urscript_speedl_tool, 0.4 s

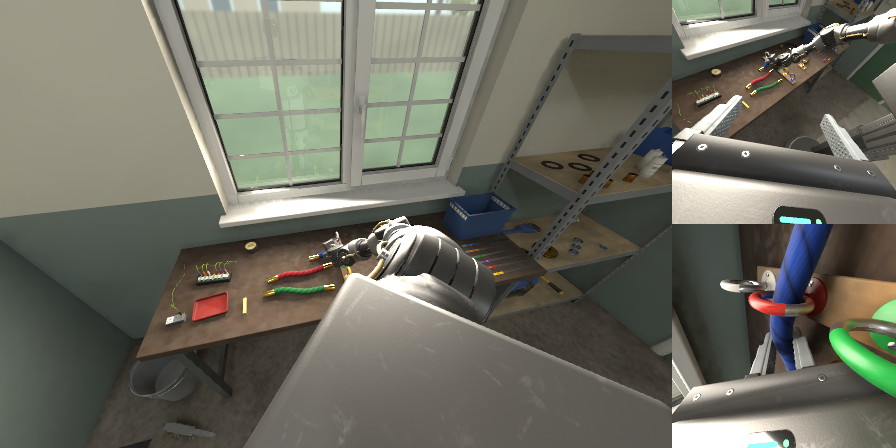R -33 798 750, -20 64 74, 44 73 -52, 23. L -461 292 117, 60 49 63, 74 -5 -67, 110. Camera 834, 0 64 77, 100 0 0

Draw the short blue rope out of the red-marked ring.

speedl(in_tool([-0.101, -0.045, -0.015, -0.19, -0.10, 0.23]), a=5) # right
rq_move(255) # right
speedl(in_tool([0.000, 0.000, 0.000, 0.00, 0.00, 0.00]), a=5) # left
rq_move(0) # left
